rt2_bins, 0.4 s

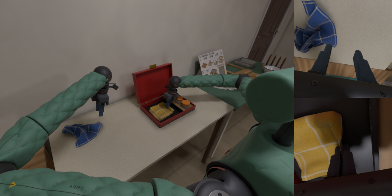R 682 -170 828, 0 21 -98, 1 -98 -21, 2. L 695 324 1014, 1 24 -97, -100 5 0, 42. Base. Camera 57 457 1531, 67 -47 -58, -57 -82 1

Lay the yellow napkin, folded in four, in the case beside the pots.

0 128 128 128 128 128 128 196 128 128 128 128 128 128 157 128 128 128
